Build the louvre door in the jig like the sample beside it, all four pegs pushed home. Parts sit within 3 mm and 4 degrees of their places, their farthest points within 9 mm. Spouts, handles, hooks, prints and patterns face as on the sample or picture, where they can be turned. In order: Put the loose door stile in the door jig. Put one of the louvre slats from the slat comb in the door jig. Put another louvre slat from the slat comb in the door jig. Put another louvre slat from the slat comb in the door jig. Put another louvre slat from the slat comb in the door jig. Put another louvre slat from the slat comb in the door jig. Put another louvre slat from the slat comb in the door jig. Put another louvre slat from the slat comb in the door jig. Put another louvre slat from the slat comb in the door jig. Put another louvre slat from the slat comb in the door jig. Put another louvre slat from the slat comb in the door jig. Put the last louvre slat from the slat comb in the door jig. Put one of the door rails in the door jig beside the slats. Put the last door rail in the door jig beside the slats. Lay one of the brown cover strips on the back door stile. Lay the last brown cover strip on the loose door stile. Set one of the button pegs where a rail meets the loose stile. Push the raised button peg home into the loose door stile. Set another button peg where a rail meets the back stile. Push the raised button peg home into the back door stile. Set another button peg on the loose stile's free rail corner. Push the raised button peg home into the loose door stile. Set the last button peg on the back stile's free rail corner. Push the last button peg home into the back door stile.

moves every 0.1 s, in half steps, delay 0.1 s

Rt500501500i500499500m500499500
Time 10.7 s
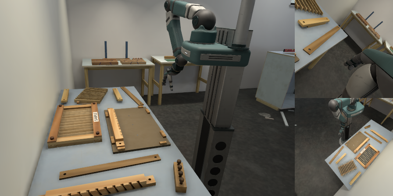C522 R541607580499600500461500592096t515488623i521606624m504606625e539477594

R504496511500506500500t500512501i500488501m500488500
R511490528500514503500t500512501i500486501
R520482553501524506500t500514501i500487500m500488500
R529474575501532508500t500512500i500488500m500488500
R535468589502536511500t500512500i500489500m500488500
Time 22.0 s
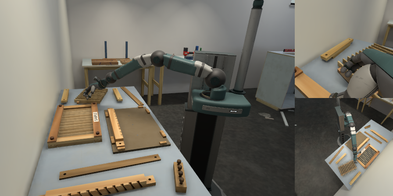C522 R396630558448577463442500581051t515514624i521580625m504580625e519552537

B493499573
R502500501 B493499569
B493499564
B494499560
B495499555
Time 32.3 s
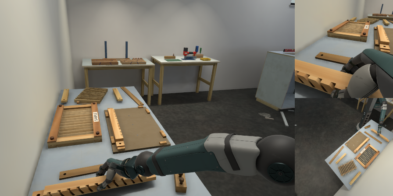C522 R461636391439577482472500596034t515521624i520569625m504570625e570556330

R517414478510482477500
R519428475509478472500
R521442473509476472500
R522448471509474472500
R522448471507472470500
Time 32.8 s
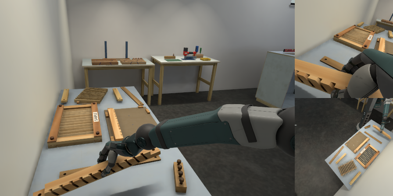C522 R468617385463590479453501588034t515521624i520569625m504570625e574540327

R521448473507472470500
R521452473506472472500
R522458471506470472500
R522462471507470475500
R521468473505470474500
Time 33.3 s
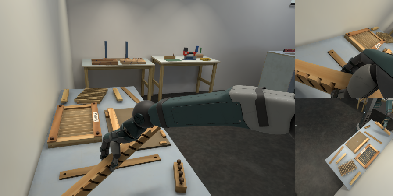C522 R474606378491598480434509574034t515521624i520569625m504570625e575534324

R521472473504470475500
R519476472504468475500
R520478470503468477500
R522480471503468477500
R522482471503468477500
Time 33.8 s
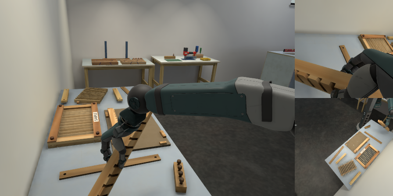C522 R480601372515598484420522556034t515521624i520569625m504570625e574534323

R522486471500466477500
R522488471500466477500
R522490471499466479500t501527492
R522492471499466479500
R523492473497466480500
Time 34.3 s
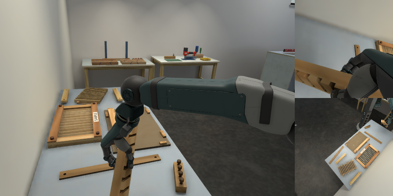C522 R487597365537593492413538531034t515521624i520569625m504570625e572537321

R523494473497466480500
R523496473495466481500
R522496471495466481500
R522498471495464481500
R525498471493464482500
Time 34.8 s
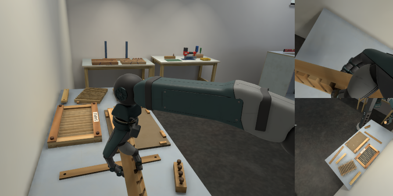C522 R494596358554584505416554499033t514521624i520569625m504570625e569541320

R526498472493466482500
R526498472492466484500
R525502471492464484500
R525502471490464483500
R525502471489466484500
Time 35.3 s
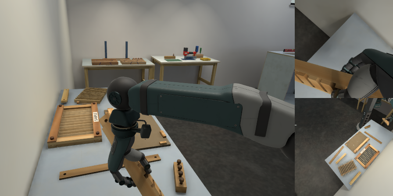C522 R500596352562577517428564473033t514521624i520569625m504570625e568541317

R525504474489466484500
R526504472488466486500
R526506472486466485500
R526506472486466485500
R526508472485466486500
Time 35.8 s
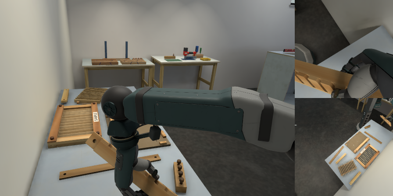C522 R507598345565570530452568445033t514521624i520569625m504570625e567539314

R526508472485466486500
R526510472485466486500
R525512474482466487500
R527514475482466487500
R527514475482468487500
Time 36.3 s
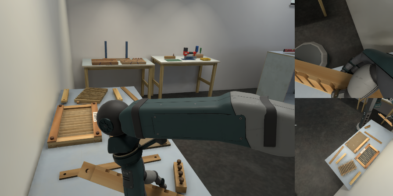C522 R513601338562568540480563425033t514521624i520569625m504570625e567537311

R528516473482468487500
R525518474480468487500
R527522475480468487500
R527526475480470487500
R527528475478470489500t504526492
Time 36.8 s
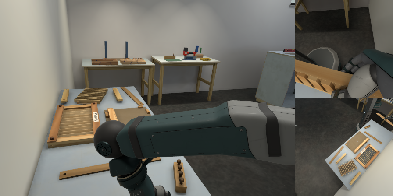C522 R520606331557569545510549413033t514521624i520569625m504570625e567536308

R527532475477470487500
R527536475477470487500
R527542475477472487500
R527542475475472486500
R528544476474472488500
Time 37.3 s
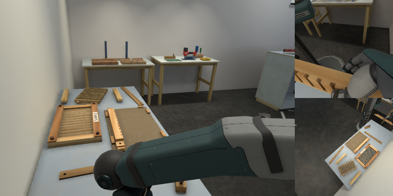C522 R526615325553572545535530411033t515521624i520569625m504570625e565539305

R528544476474472488500
R527544475474474488500
R524540478474476488500
R520532483477480490500
R514522488485488494500
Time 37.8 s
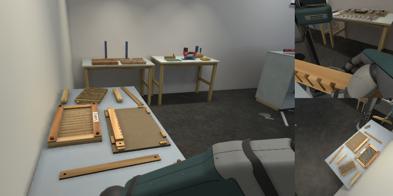C522 R532627319551576540557505418033t515521624i520569625m504570625e562544303

hold
hold
hold
B499500501
B490500509
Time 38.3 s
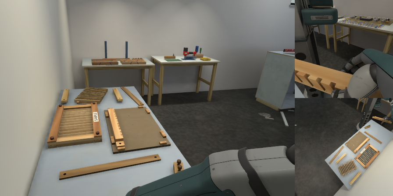C522 R533629318551577539560501420033t515521624i520569625m504570625e562545302

B475500522
B460499535
R505498504 B453498541
B456498540
B468499528
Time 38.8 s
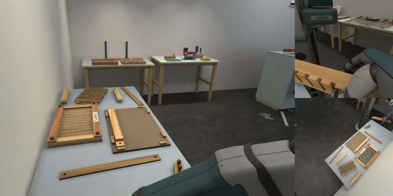C522 R538629322547577544568501426033t515521624i520569625m504570625e568544310

R497500498500500500500 B485500512
R497500498 B495500503
B496500502
B491500505
B487500507
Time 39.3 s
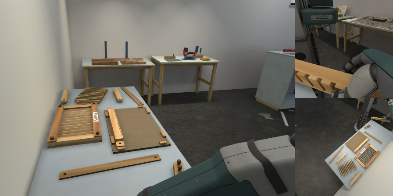C522 R539629324545577546570501429033t515521624i520569625m504570625e570545313

B482500509
B478500510
R502498501 B474500512
B470500514
B466499516
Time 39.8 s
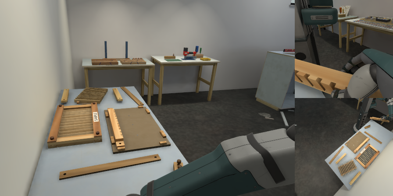C522 R542629331543577547573501432033t515521624i520569625m504570625e573545321

B463499518
B460499519
B456499519
B452499522
R500498500 B448499524
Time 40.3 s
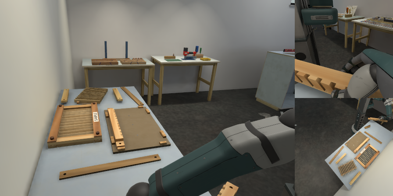C522 R547629344540577550578501437033t515521624i520569625m504570625e578545336

B445499525
B443498527
B440498528
B438498529
B435498529
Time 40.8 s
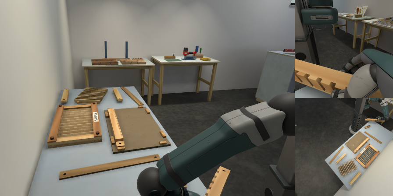C522 R551629360535577554583501444033t515521624i520569625m504570625e583545357

B432498532
B430498532
B428498533
B426498534
B424497535
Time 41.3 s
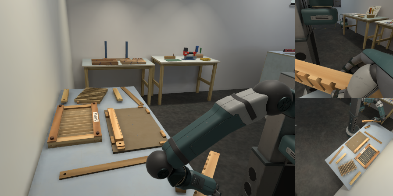C522 R554629383529577557589501454033t515521624i520569625m504570625e587545384

B423497536
B423497536
B422497535
Rt502526493 B421497537
B419497537
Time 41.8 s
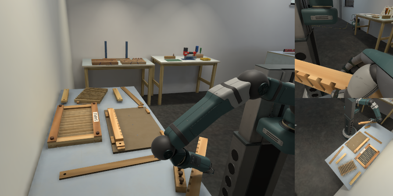C522 R555629410520577561595501468033t515521624i520569625m504570625e587545414

B419497537
B419497537
B419497537
B420497537
B420497537
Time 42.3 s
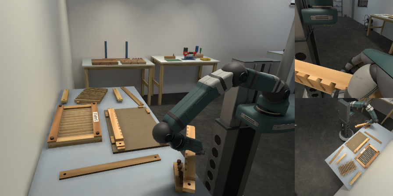C522 R552629437512577563598501481034t514521624i520569625m504570625e583545445

B421497537
B421497536
B422497536
B424497534
B426497534
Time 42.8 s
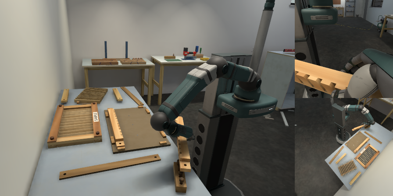C522 R545629462503577564600501494034t514521624i520569625m504570625e576545473

B427497533
B429498532
B431498530
B434498529
B436498529
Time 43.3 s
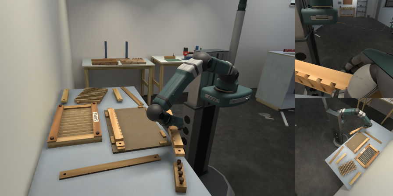C522 R537629483496577564600501506034t514521624i520569625m504570625e565545498

B438498527
B440498526
B444499524
B448499522
B451499521
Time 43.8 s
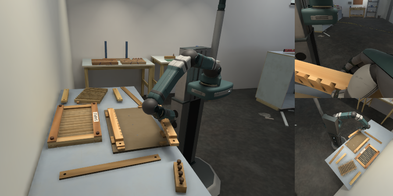C522 R528629500489577563599501516034t514521624i520569625m504570625e555545518

B454499521
B457499518
B460499517
R500498500 B464500515
B468500513
